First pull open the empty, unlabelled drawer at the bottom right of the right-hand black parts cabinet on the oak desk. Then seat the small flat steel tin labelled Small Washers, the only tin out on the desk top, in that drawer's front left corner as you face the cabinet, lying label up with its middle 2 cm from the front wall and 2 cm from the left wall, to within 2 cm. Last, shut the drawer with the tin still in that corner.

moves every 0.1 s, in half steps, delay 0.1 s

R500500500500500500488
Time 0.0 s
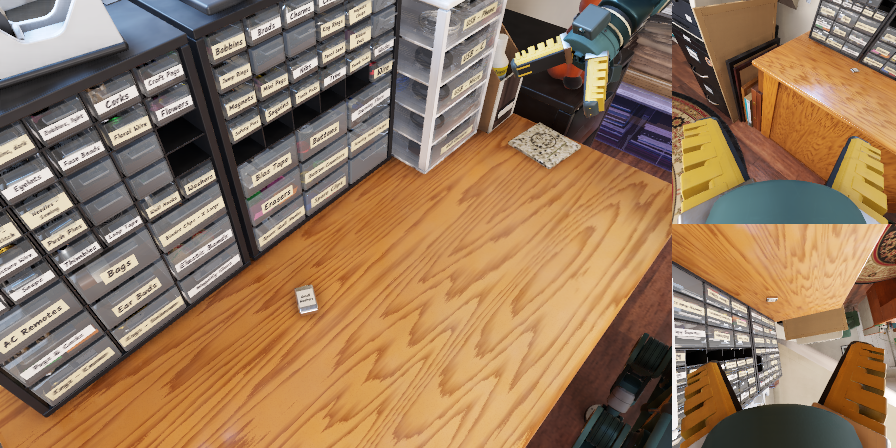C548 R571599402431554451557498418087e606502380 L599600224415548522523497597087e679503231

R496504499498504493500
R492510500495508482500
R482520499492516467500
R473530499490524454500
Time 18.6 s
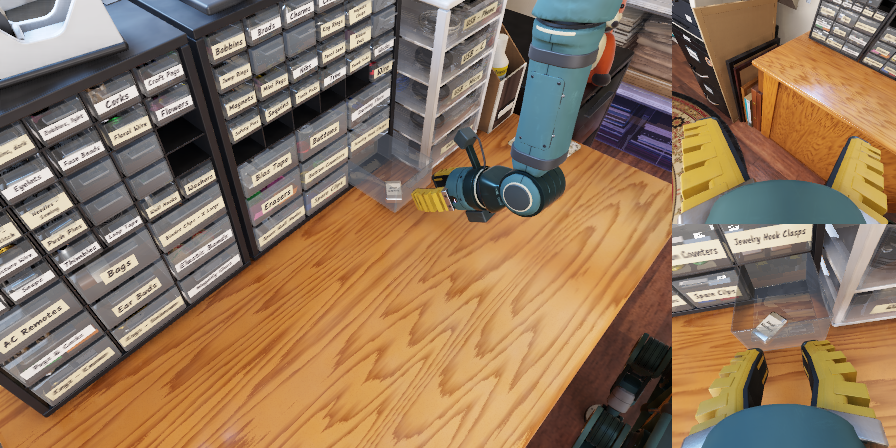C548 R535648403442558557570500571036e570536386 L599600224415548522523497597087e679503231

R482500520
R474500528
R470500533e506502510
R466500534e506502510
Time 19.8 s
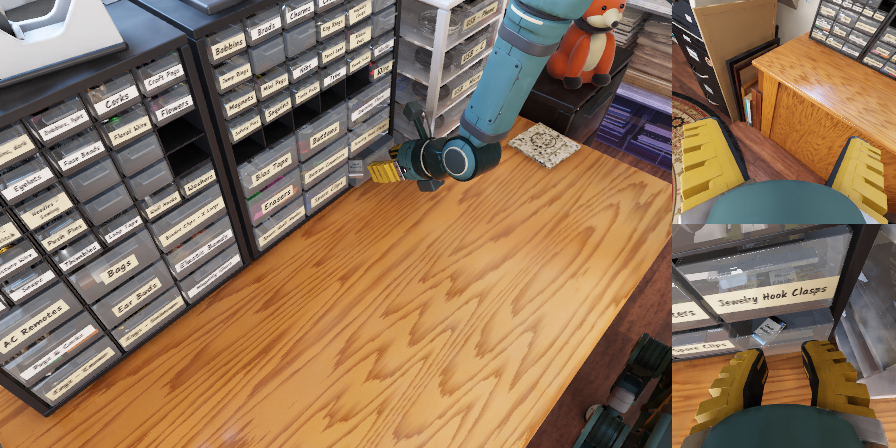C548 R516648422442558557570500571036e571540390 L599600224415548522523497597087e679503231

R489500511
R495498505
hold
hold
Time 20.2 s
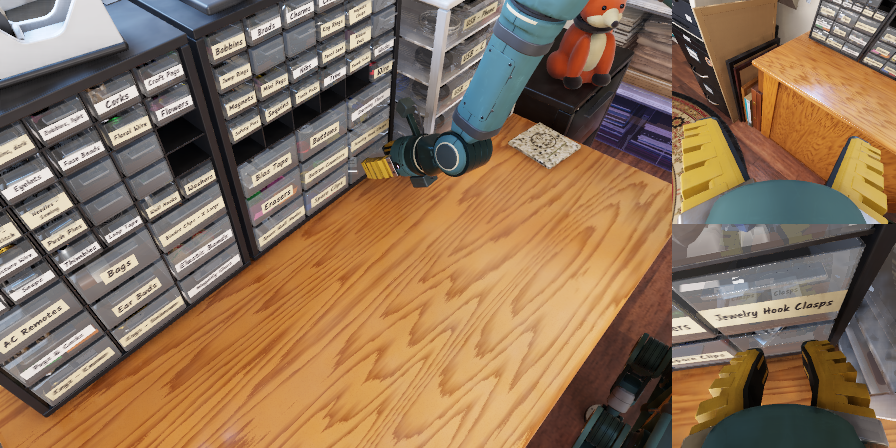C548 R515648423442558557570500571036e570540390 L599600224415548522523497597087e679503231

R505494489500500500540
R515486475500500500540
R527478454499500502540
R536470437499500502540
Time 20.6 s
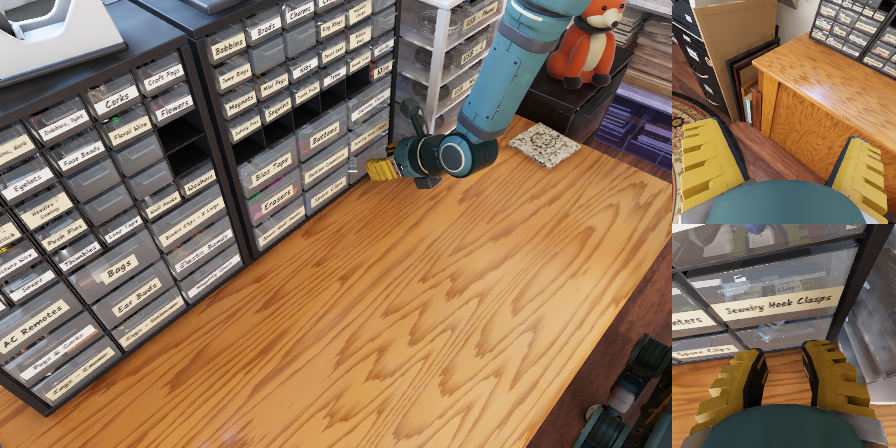C548 R518645418441558557570500571036e571536388 L599600224415548522523497597087e679503231

R540466430502500501540
R540468430501502498535e511462476
R538472436e512468480
R531476448500500500500
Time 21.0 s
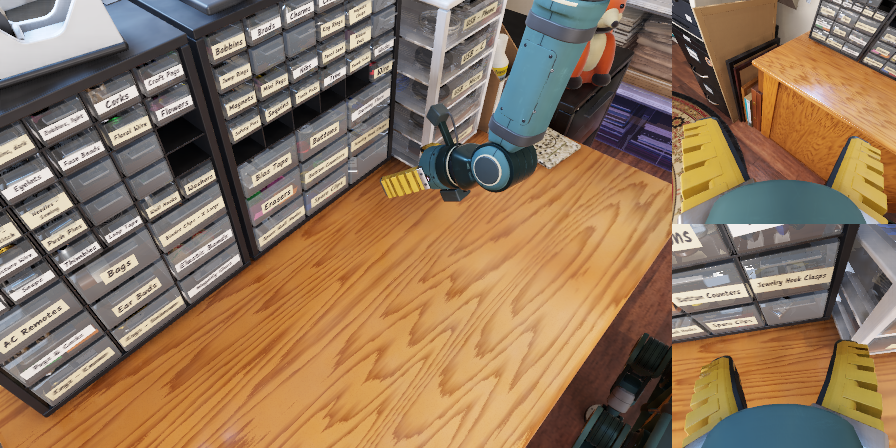C548 R526638404442558558571500571086e574528383 L599600224415548522523497597087e679503231

R520482464
R512490478
R506496491
hold
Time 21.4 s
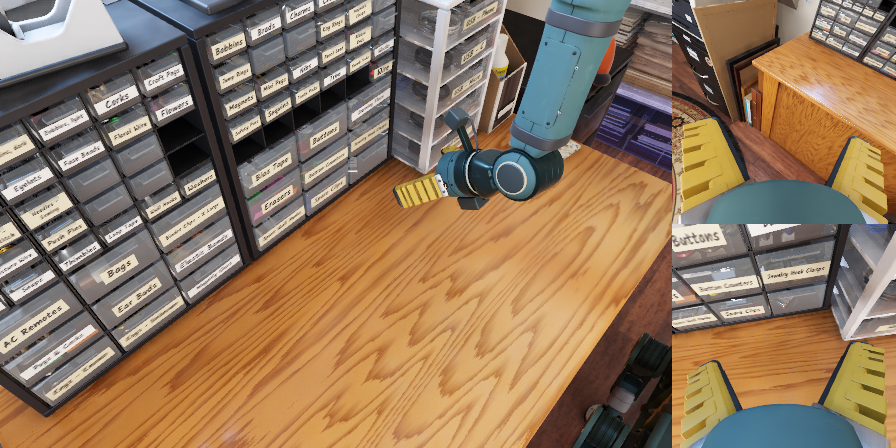C548 R530635398442557557570500571087e574525380 L599600224415548522523497597087e679503231

R500500500
hold
hold
hold
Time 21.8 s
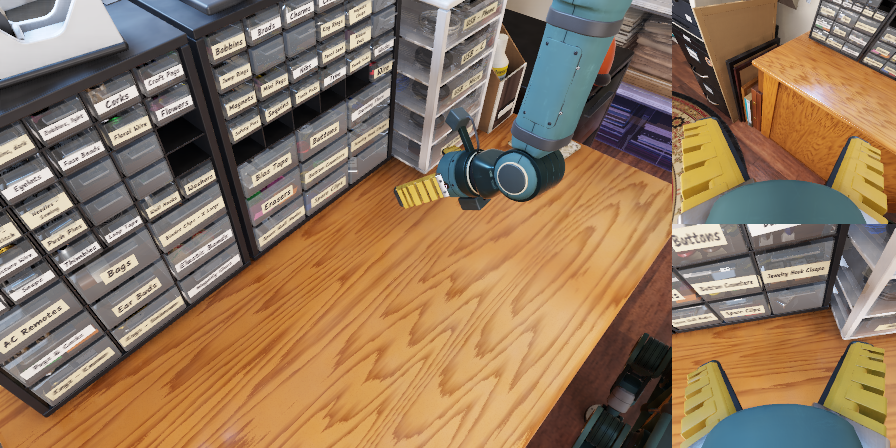C548 R530635398442557557570500571087e574525380 L599600224415548522523497597087e679503231

hold
hold
hold
hold
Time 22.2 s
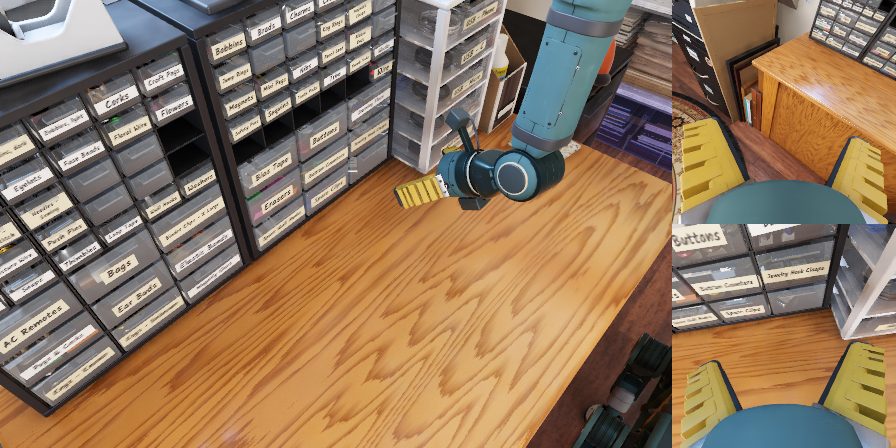C548 R530635398442557557570500571087e574525380 L599600224415548522523497597087e679503231

done
